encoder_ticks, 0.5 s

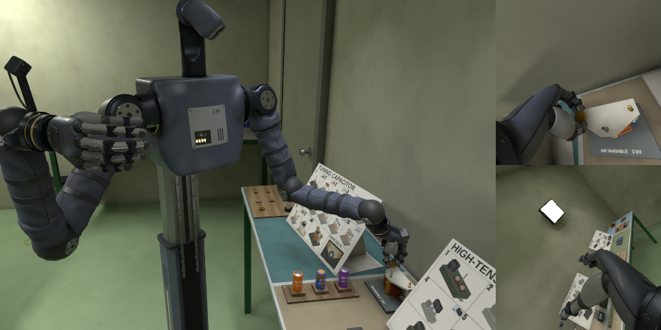R joints 13 36 44 129 91 -77 74, 425 -317 601, 32 95 -4, 95 -32 -2, 96, tips 15 -12 123, 21 106 124, 4 106 125, -13 107 122, -28 104 102. L joints 13 14 1 84 -22 -88 75, 509 420 83, 0 0 -100, -19 -98 0, 22, tips 15 -28 124, 24 -63 125, 6 -66 125, -10 -40 65, -21 -39 59. Torso joints 928. Base. Camera 939 -495 711, -75 58 -32, 62 79 0
2194,2459,2553,3521,3082,1169,2895,96,15,-12,123,21,106,124,4,106,125,-13,107,122,-28,104,102,2199,2208,2058,3009,1797,1043,2898,22,15,-28,124,24,-63,125,6,-66,125,-10,-40,65,-21,-39,59,928,0,0,2048

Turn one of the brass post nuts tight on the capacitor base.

2193,2457,2553,3522,3082,1169,2895,96,15,-12,123,21,106,124,4,106,125,-13,107,122,-28,104,102,2147,2264,2035,3058,1886,1129,2784,4,19,-53,115,22,-51,121,6,-53,120,-10,-40,60,-21,-40,54,929,0,0,2048
